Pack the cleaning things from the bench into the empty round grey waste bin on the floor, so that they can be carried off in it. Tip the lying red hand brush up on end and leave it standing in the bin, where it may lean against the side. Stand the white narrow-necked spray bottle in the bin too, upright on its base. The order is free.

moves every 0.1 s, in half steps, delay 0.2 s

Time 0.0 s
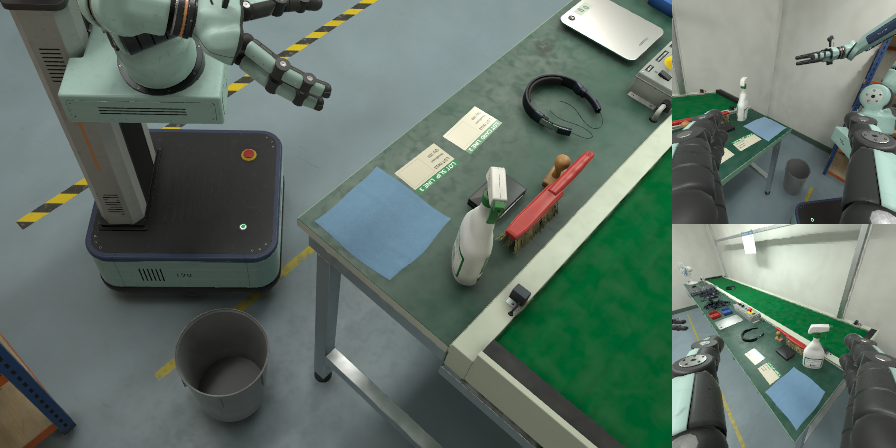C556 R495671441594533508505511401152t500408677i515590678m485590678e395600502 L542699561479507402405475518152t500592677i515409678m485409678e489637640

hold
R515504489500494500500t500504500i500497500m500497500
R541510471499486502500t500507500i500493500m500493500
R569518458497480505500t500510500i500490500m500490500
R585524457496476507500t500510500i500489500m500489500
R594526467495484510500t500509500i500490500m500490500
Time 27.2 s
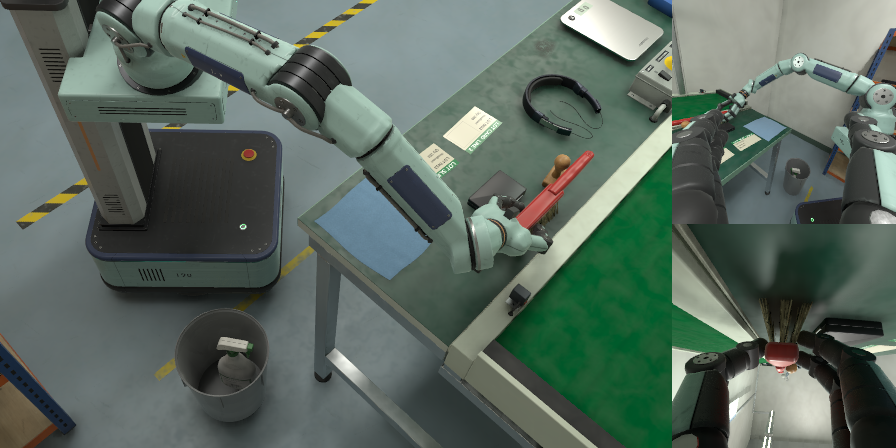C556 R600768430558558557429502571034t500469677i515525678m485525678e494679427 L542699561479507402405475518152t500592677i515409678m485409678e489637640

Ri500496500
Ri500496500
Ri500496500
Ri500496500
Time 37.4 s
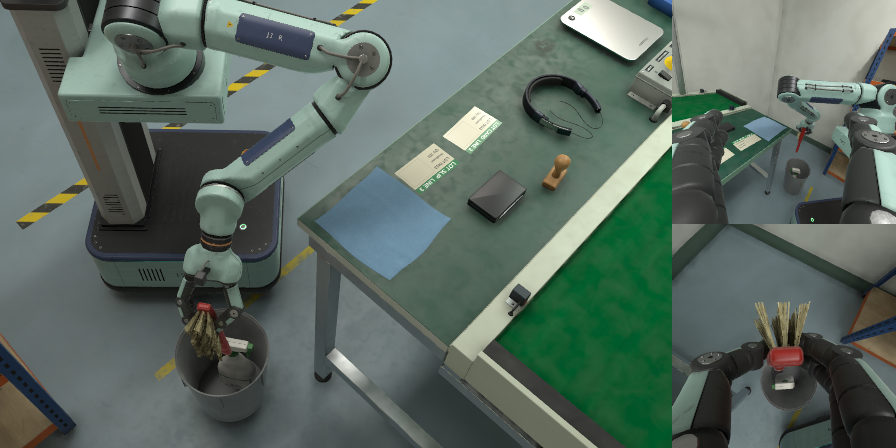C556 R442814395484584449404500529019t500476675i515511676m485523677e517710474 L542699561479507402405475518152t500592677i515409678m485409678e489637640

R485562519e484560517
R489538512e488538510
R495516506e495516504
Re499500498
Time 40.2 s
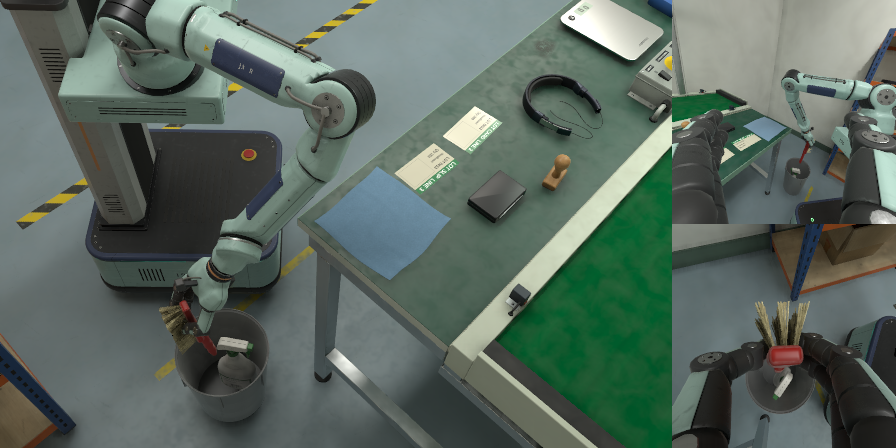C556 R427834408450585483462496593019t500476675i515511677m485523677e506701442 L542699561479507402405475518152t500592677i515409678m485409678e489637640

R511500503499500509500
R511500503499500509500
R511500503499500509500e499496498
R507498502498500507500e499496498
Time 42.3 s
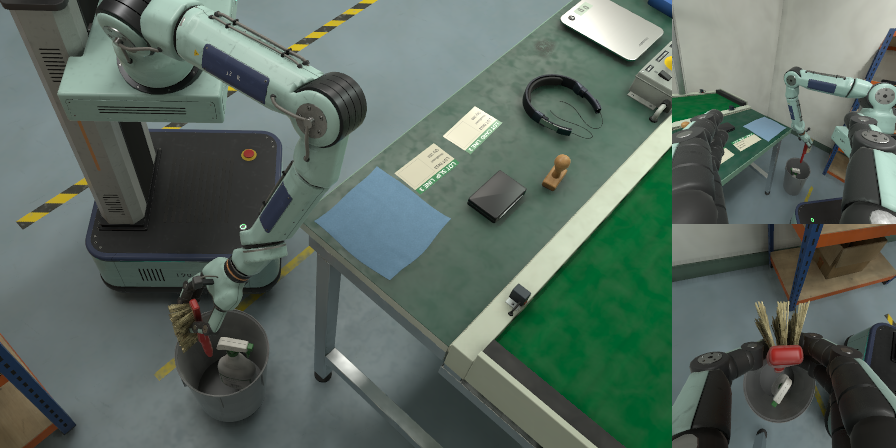C556 R431834409440578481463494593019t500476675i515511677m485523677e501697434 L542699561479507402405475519152t500592677i515409678m485409678e490637640

Re458488450
Re453488448
Re451492450
Re447494449
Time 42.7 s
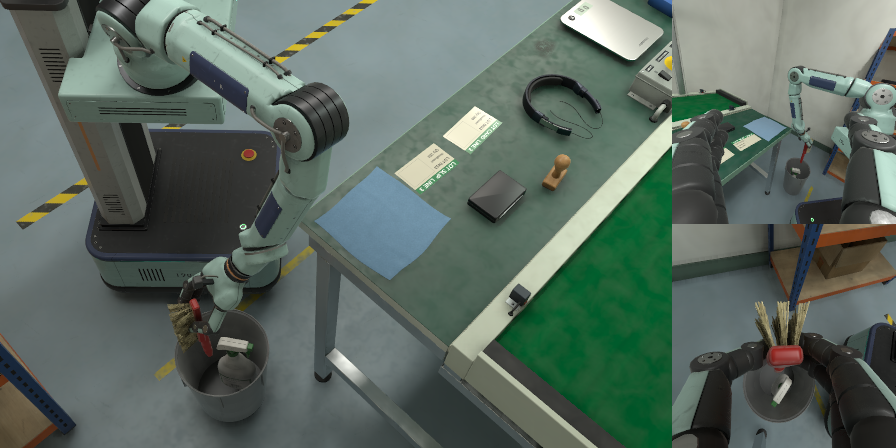C556 R431834409440578481463494593019t500476675i515511677m485523677e494694424 L542699561479507402405475518152t500592677i515409678m485409678e489637640

Re448492453
hold
hold
Re494500495
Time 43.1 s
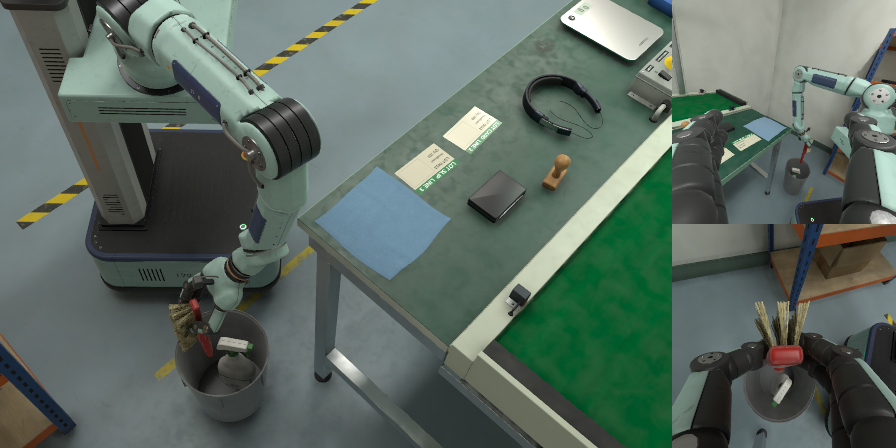C556 R430834409440578481463494593019t500476675i515511677m485523677e483692414 L542699561479507402405475518152t500592677i515409678m485409678e489637641

hold
hold
R498520488501492498500
R497540476502482493500
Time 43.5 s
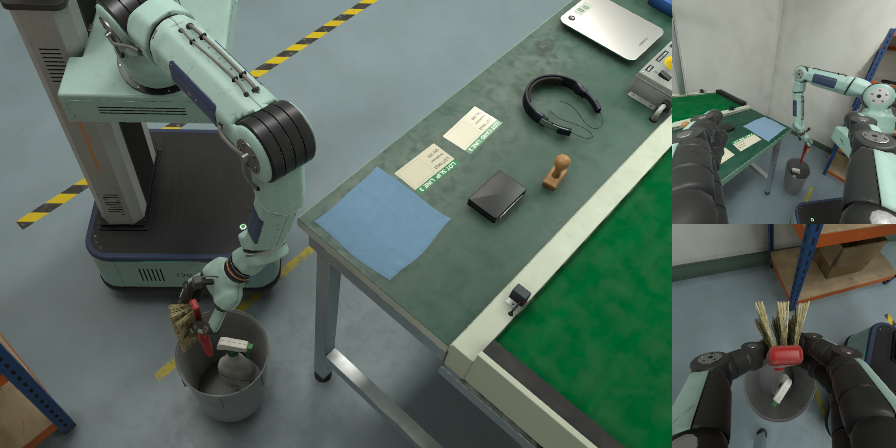C556 R431834409441578481463494593019t500476675i515511677m485523677e481692412 L542699561479507402405475518152t500592677i515409678m485409678e489637641

R495560476503474491500
R498570486503468489500e487564491
R499576496504466486500e472570484
R500578500504468486500
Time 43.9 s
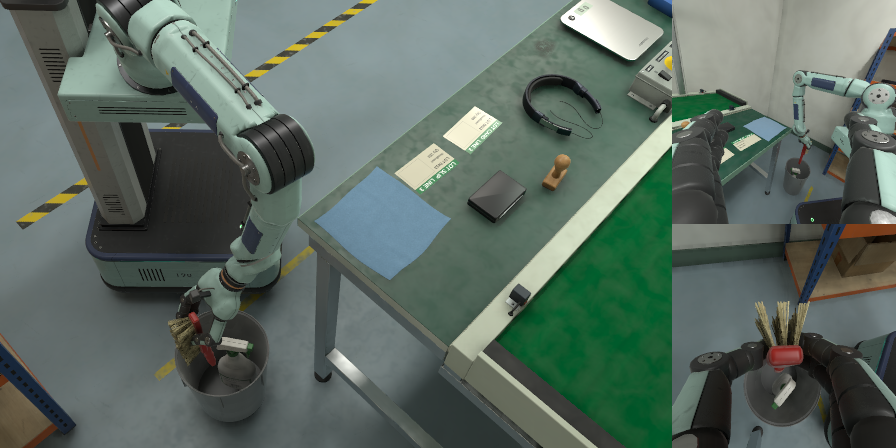C556 R430844405447581475450495586019t500476675i515511677m485523677e481699412 L542699561479507402405475518152t500592677i515409678m485409678e489637641

R501588502503476491500
R501598502503486495500
R501602502
R501602502
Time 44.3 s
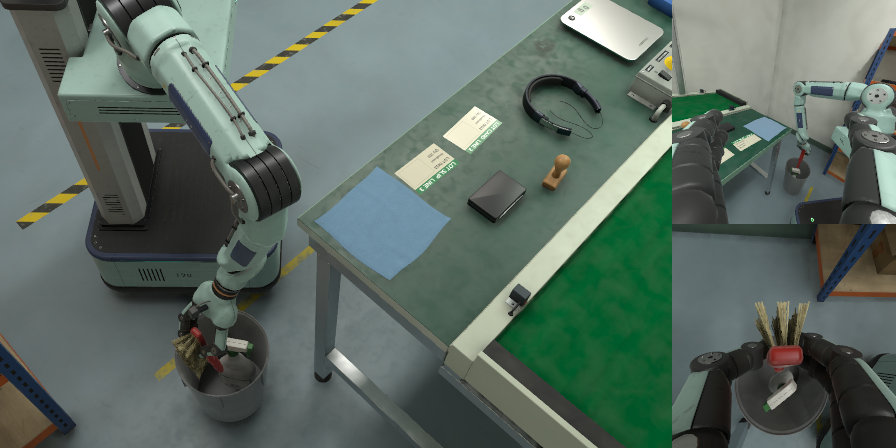C556 R430862404458585468434496575019t500476675i515511677m485523677e476715410 L542699561479507402405475518152t500592677i515409678m485409678e489637641

R501602502
R500602500
R500602500e468594533
R501596502
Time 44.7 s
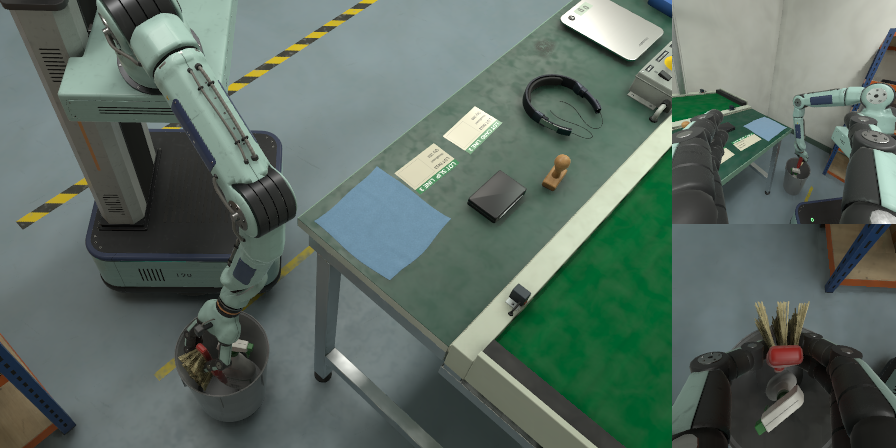C556 R430884405459585467433496574019t500476675i515511677m485523677e474736416 L542699561479507402405475518152t500592677i515409678m485409678e489637641

R502580501
R502560501m500472486
R502532499
hold
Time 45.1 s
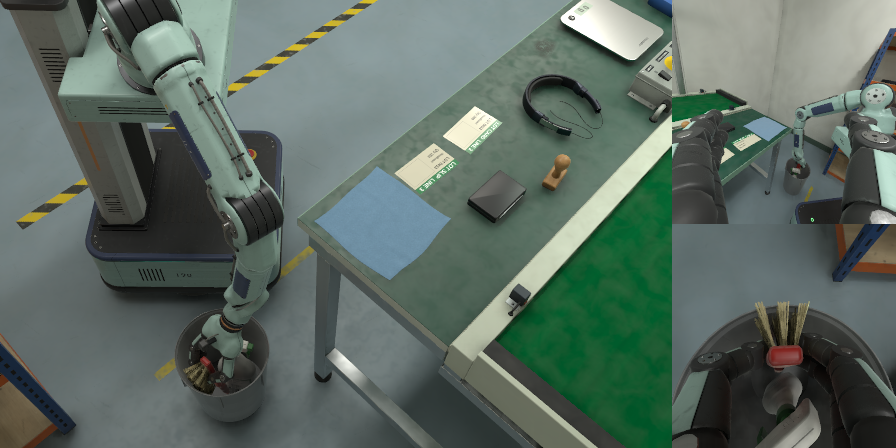C556 R430904405459585468433496574019t500476675i515511677m485523677e467754424 L542699561479507402405475518152t500592677i515409678m485409678e489637641

hold
hold
R500500500
R500504500
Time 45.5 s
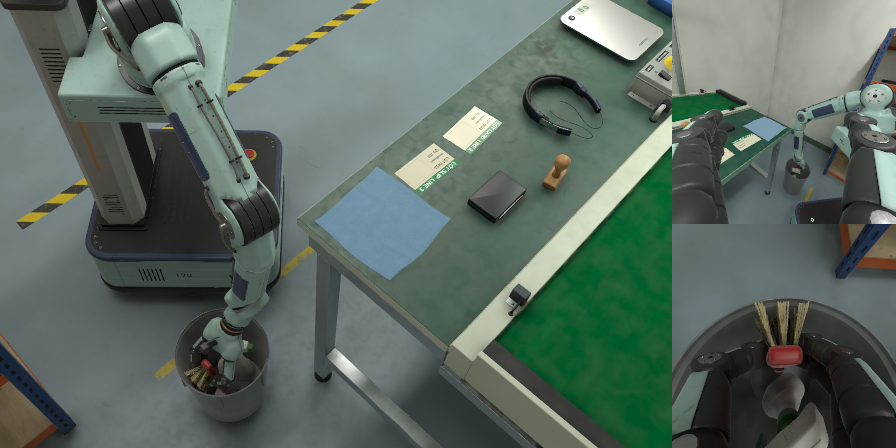C556 R430906405459585467433497574019t500476675i515511677m485522677e465758426 L542699561479507402405475518152t500592677i515409678m485409678e489637641

R500508500
R500510500
R500510500
R501510502
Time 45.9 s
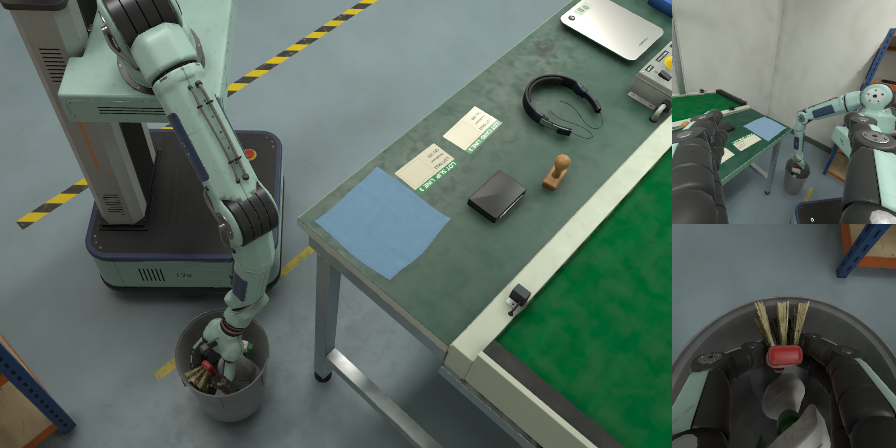C556 R430908404459585467433497574019t500476675i515511677m485522677e465759426 L542699561479507402405475518152t500592677i515409678m485409678e489637641

R500498500
R501498502
hold
hold
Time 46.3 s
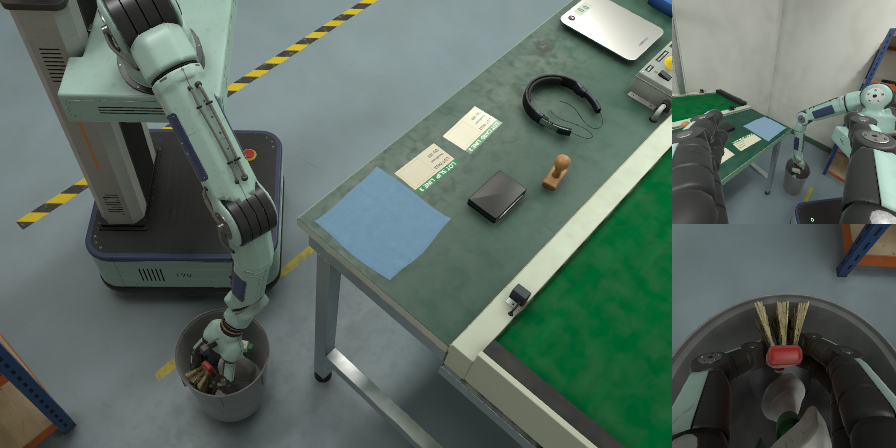C556 R430908405459585467433496574019t500476675i515511677m485522677e464760427 L542699561479507402405475518152t500592677i515409678m485409678e489637641

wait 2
Rt500521492i500490497m500475489
Rt500510497i500495499m500487495
Rt500499500i500499500m500499500
Ri500501500m500501500
hold
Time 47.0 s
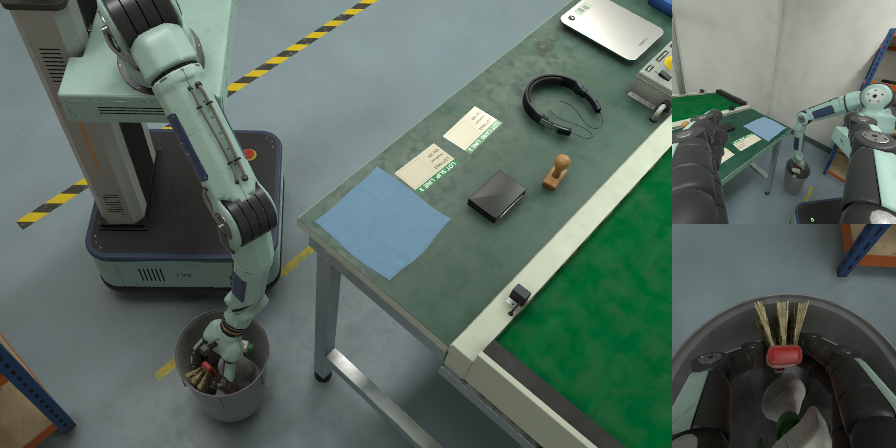C556 R430908405459585467433497574019t500475676i515511677m485523677e464760427 L542699561479507402405475518152t500592677i515409678m485409678e489637641

Rt500500499i500501500m500501500
Rt500499499i500502499m500501499
Rt500495500i500507500m500505500
Rt500489501i500514500m500510500
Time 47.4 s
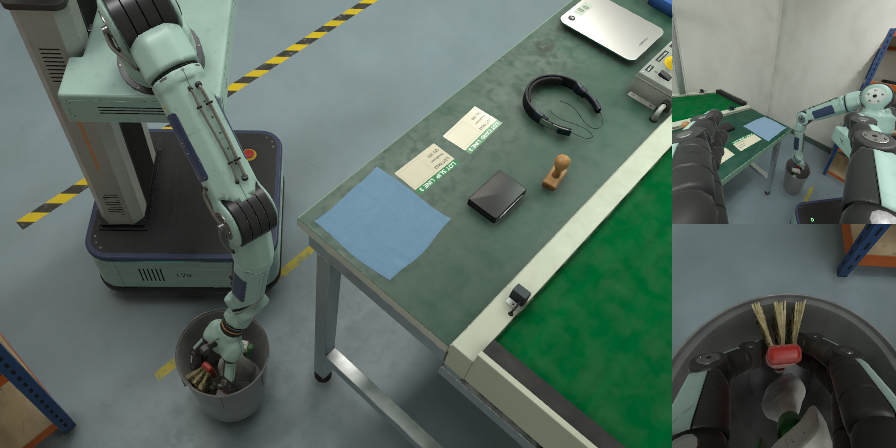C556 R430908404460585467433497574023t500473676i515513677m485525677e464760427 L542699561479507402405475518152t500592677i515409678m485409678e489637641

Rt500489501i500518501m500510501
Ri500516501
Rt500497501m500502501
Rt500501500
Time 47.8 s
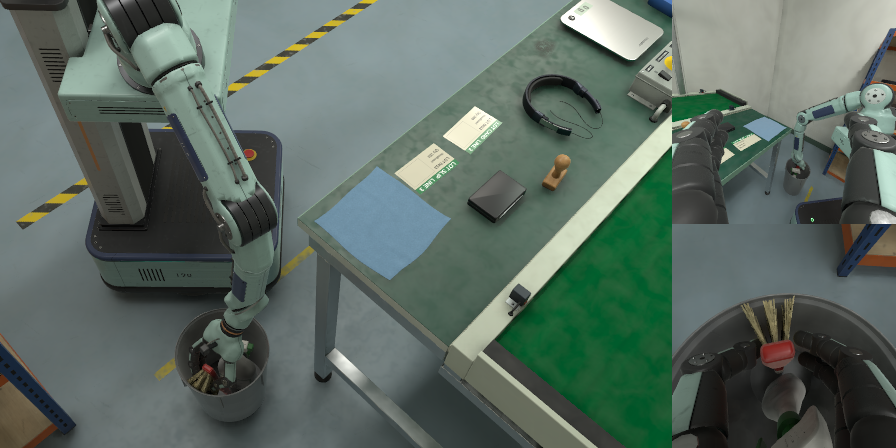C556 R430908405460585467433497574042t500464676i515524677m485532677e464760427 L542699561479507402405475518152t500592677i515409678m485409678e489637641

R506482506t500502500
R517456514t500503500
R519426515
R514406510t500500501i500501500m500501500
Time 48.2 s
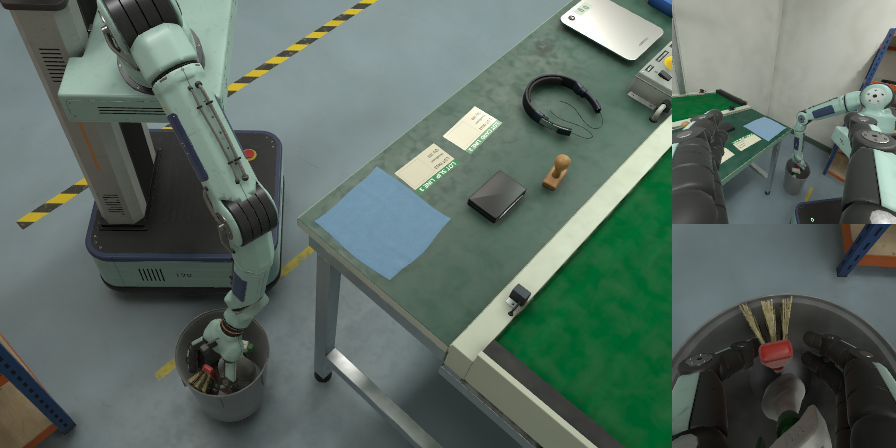C556 R430907405460585467433497574050t500462676i515534678m485535678e465759426 L542699561479507402405475518152t500592677i515409678m485409678e489637641

R507394504t500496500i500505500m500504500
R502392499t500492500i500508500m500508500
R499392496t500490500i500511500m500510500e518402463
R498394494i500508500
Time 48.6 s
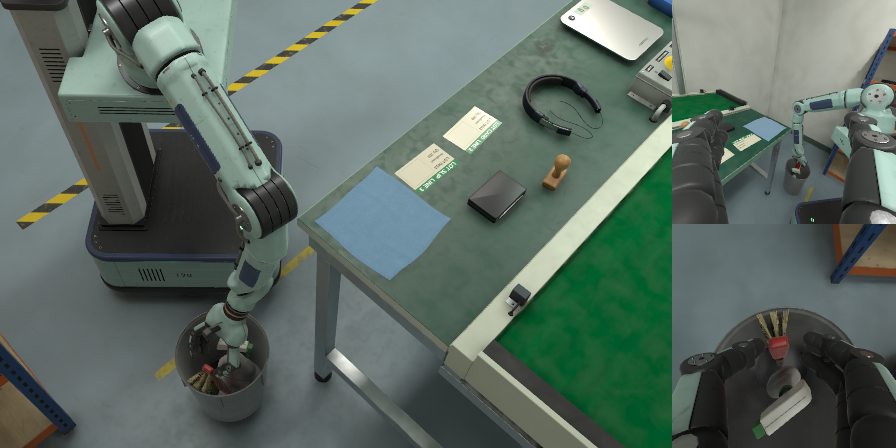C556 R434889407460586467433497574050t500463677i515535678m485535678e475742420 L542699561479507402405475518152t500592677i515409678m485409678e489637641

R498408494
R498426494
R499452496
R499478498
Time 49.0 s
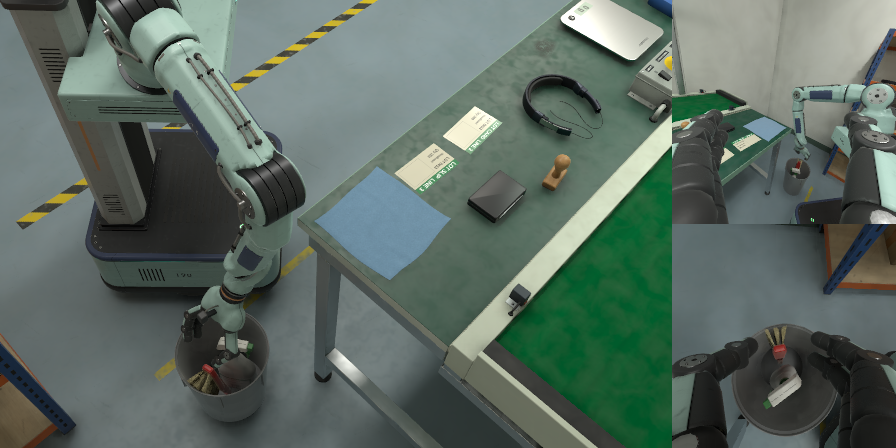C556 R434867406460586467433497574069t500454677i515545678m485545678e478722413 L542699561479507402405475519152t500592677i515409678m485409678e490637641

hold
hold
hold
hold
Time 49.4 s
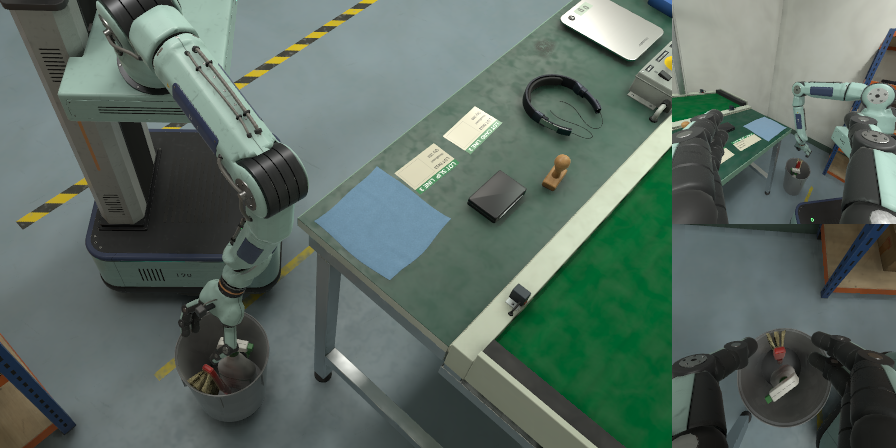C556 R434861406460586467433497574070t500453677i515545678m485545678e479716412 L542699561479507402405475518152t500592677i515409678m485409678e489637641

hold
hold
hold
hold
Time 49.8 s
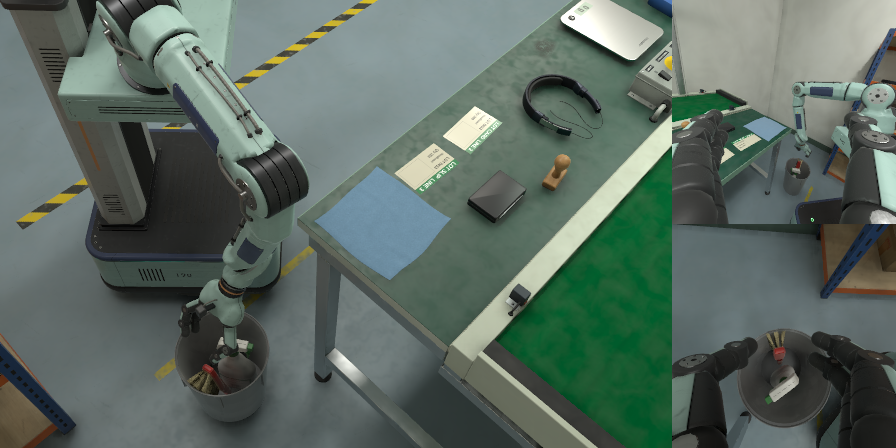C556 R434861406460585467433497574070t500453677i515545678m485545678e479716412 L542699561479507402405475518152t500592677i515409678m485409678e489637641

hold
hold
hold
hold
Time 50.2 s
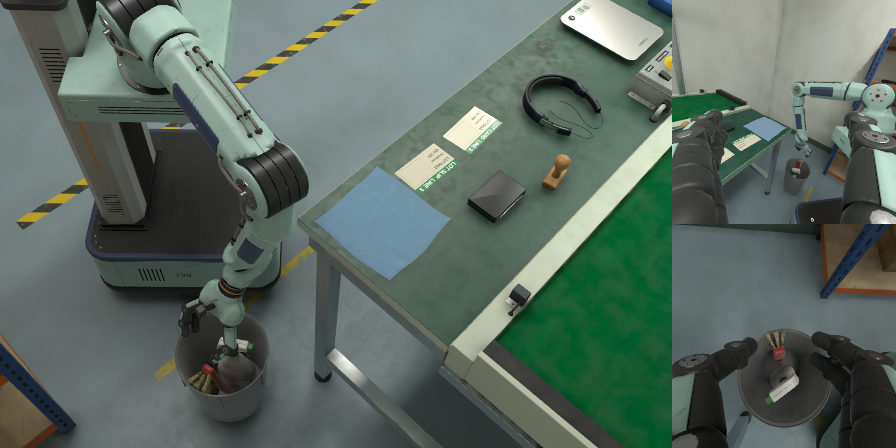C556 R434861406460585467433497574070t500453677i515545678m485545678e479716412 L542699561479507402405475518152t500592677i515409678m485409678e489637641

done
